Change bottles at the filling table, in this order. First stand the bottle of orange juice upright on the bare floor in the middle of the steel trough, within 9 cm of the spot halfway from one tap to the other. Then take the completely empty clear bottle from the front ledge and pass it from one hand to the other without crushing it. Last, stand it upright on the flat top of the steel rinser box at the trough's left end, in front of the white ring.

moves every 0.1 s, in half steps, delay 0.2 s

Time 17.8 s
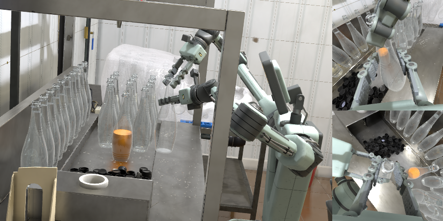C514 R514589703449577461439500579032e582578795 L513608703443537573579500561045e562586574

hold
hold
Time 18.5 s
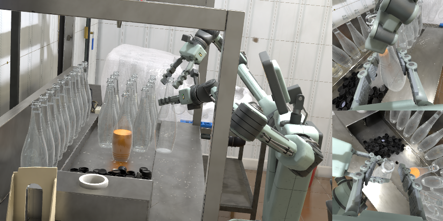C514 R514589703449577461439500579058e583578795 L513608703443537573579500561045e562586574

R531452534
R536444541e532490512 L499496492500498500500
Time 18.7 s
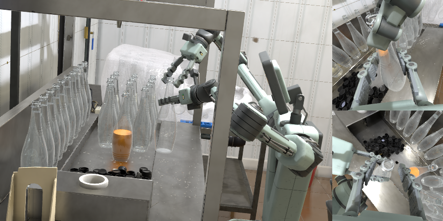C514 R516587705449577461439500579058e584578796 L513608703443537573579500561045e562586574

R538444540 L495490474500496500500e519496485
R533452533 L490482450500490500500e534496469
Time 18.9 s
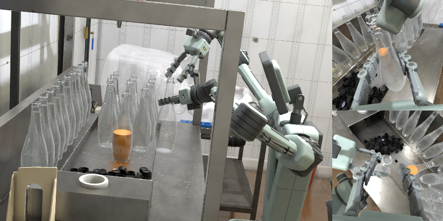C514 R519582708449576461439500579058e586577797 L513608703443537573579500561045e562586574

R521466523 L485472428500482500500
R512480512 L481466414500476500500
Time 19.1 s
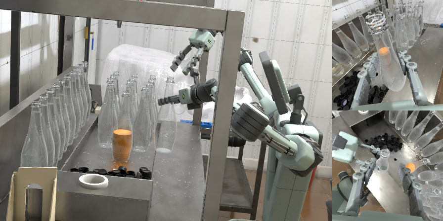C514 R524574714449576461439500579058e591576799 L513606699441537572578500563045e566586570

R504492505 L479466406500474500500
L480466402500472500500e551508462
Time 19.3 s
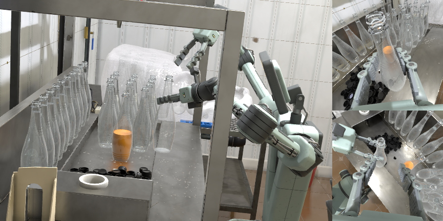C514 R526572716449576461439500579058e591576799 L511604692437537569574500567045e569586567

L479468400498468501500e549504467
L479472400498466501500e540508473
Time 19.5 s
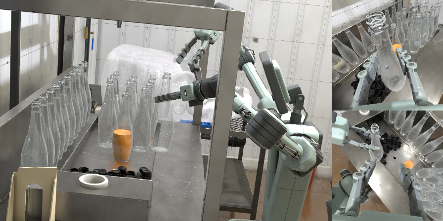C514 R526571716449576461439500579058e592575799 L508599679429537560565500576045e577588560

L478478398500464500500e536510477
R500500500 L477482396500462500500e532510479
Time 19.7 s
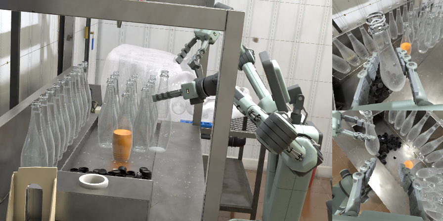C514 R526571716449577461439500579058e592575799 L507596671424537553558500582045e580588558

L476484394499462498500e528512481
L476488394500464500500e526514484
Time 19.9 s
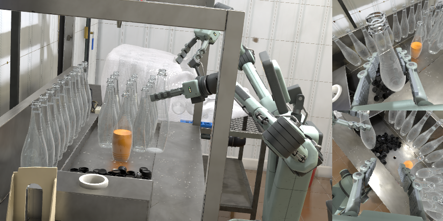C514 R526571716449577461439500579058e591575799 L504593656416537540543500590045e586591554

L476492394500464500500e524514485
L476496394500464500500
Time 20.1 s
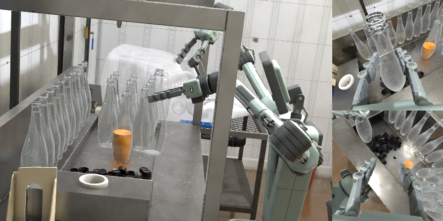C514 R526571716449577461439500579058e592575799 L501591645412538528530500595045e589592552

L476500394500466500500
L476502394500468500500
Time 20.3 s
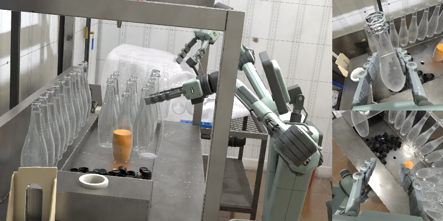C514 R526571716449577461439500579058e592575799 L498591633409537516517500598045e591595550

L479502395498470501500
L479502395498476501500e522524486
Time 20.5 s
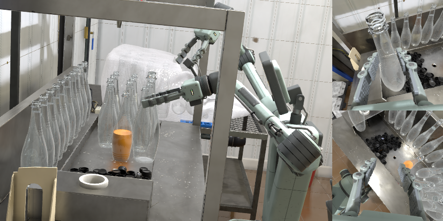C514 R526571716449577461439500579058e592575799 L496591624408537508508499600045e592596549

L477502396500480500500e526526484
L481512410500486500500
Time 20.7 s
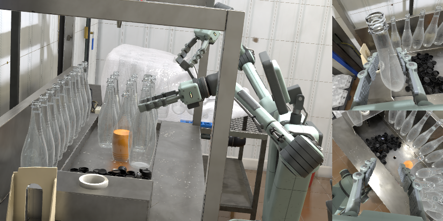C514 R526571716449577461439500579058e592575799 L493591610407537495495500600045e596600547

L487530431
L492536458
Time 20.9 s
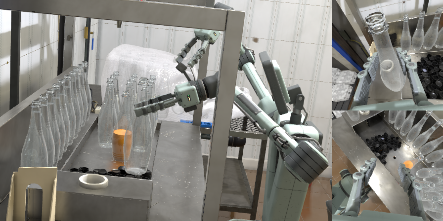C514 R526571716449577461439500579058e592576799 L491592598408537489488500599045e598604545

L496532482
L499520498
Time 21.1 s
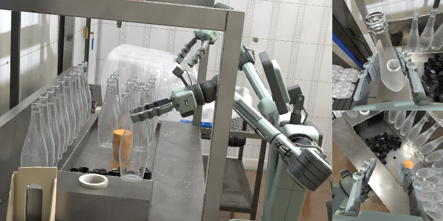C514 R526571716449577461439500579058e592576799 L490594593408537488487500599045e600607544

L500508500
hold
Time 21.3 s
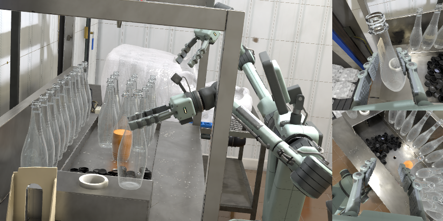C514 R526571716449577461439500579058e592575799 L489599590408537488487500599045e601610543

hold
R500500500500500500540 L500504500499500498540
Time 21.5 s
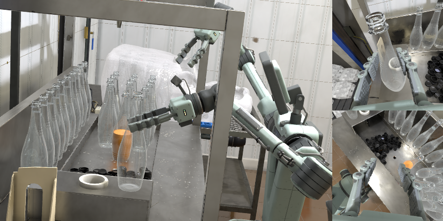C514 R526571716449577461439500579058e592575799 L489599590408537488487500599045e601610543

R500500500500500500540 L500504500499500498540
R500500500500500500540 L500504500500500500540
R500500500500500500540 L500500500500500500540
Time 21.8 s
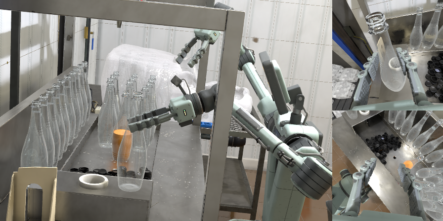C514 R526571716449577461439500579058e592575799 L489599590408537488487500599045e601610543

R500500500500500500540 L500498500500500500540
R500500500500500500540 L501498502500500500540
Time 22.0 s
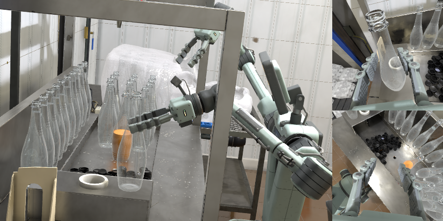C514 R526571716449577461439500579065e592576799 L489600590408537488487500599063e601610543

R500500500500500500533 L500500500500500500533
hold
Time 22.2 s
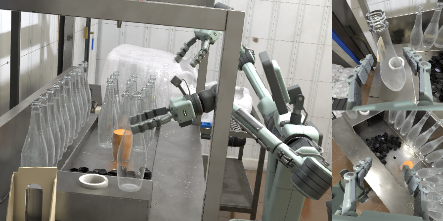C514 R526571716449577461439500579090e592575799 L489599590408537488487500599090e601610543

hold
hold
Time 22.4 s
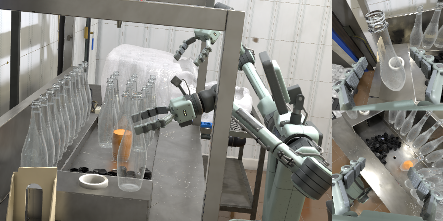C514 R526571716449577461439500579116e592576799 L489599590408537488487500599115e601610543

L507498501
L523490503
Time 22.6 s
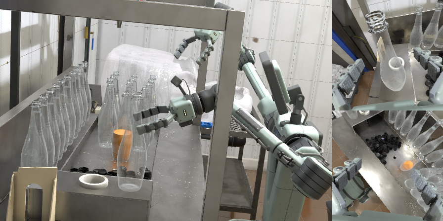C514 R526571716449577461439500579116e592576799 L489599590408537488487500599116e601610543

L547480507
R500500500 L569472511
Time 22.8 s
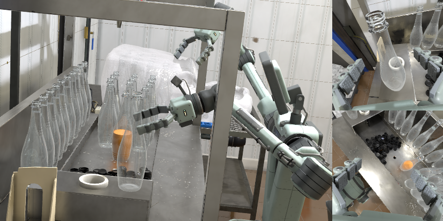C514 R526571716449577461439500579116e592576799 L490599590408537488487500599116e602610543

L579468510
L582466511
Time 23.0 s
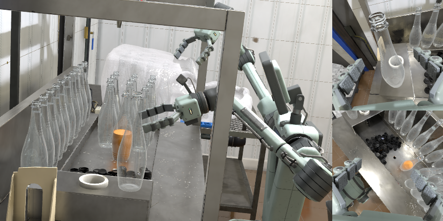C514 R526571716449577461439500579116e592576799 L497596591408537488487500599116e605612542

L570472510
L550480508
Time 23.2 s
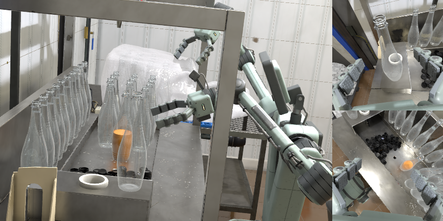C514 R526571716449577461439500579116e592576799 L506593592408537488487500599116e607613541

L528488505
hold
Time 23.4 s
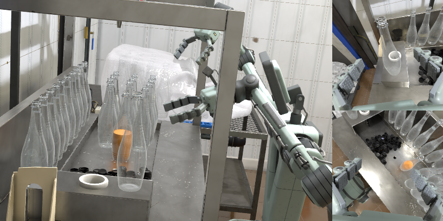C514 R526571716449577461439500579116e591576799 L513590593408537488487500599116e608614541

hold
hold
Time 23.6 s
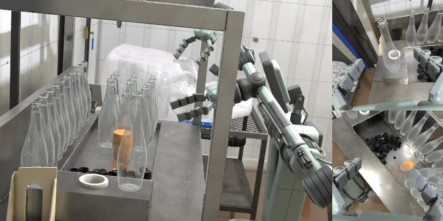C514 R526571716449577461439500579116e592576799 L516589594408537488487500599116e608614541

L500500500
hold
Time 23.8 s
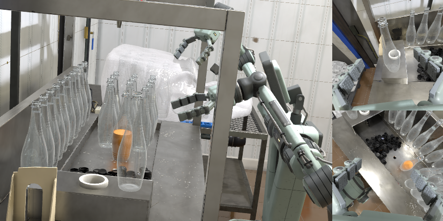C514 R526571716449577461439500579116e592576799 L515589594408537488487500599116e608614541

hold
hold
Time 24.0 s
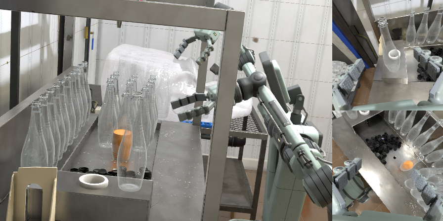C514 R526571716449577461439500579116e592576799 L515589594408537488487500599116e608614541

hold
hold
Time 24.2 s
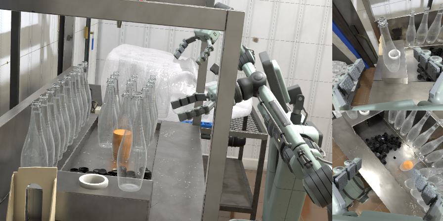C514 R526571716449577461439500579116e592576799 L515589594408537488487500599116e608614541

hold
hold
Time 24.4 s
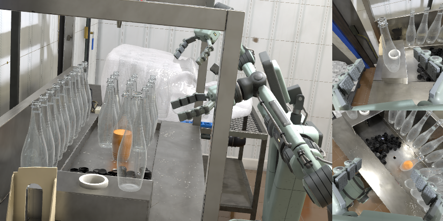C514 R526571716449577461439500579116e592576799 L515589594408537488487500599116e608614541

done
